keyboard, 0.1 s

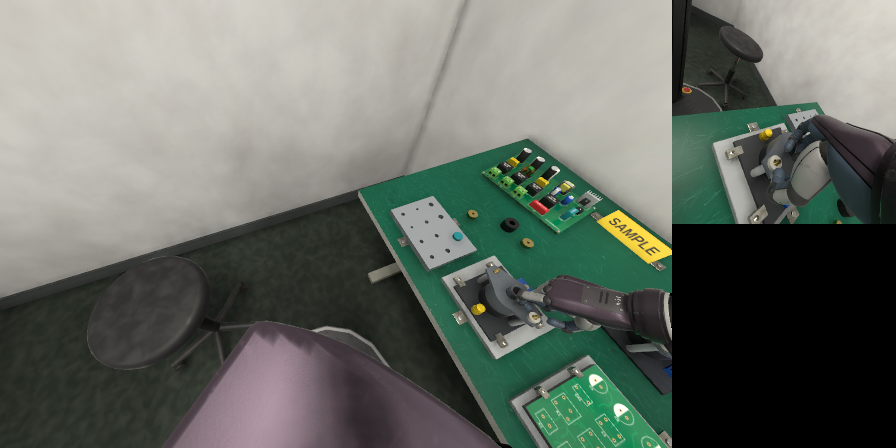R 350 417 80, 1 100 0, -78 0 63, 15, tips 14 20 90, 15 59 91, 5 36 62, -8 34 54, -18 33 49. Base. Camera 1252, 0 84 54, 100 0 0

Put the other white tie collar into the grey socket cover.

> r8 x1
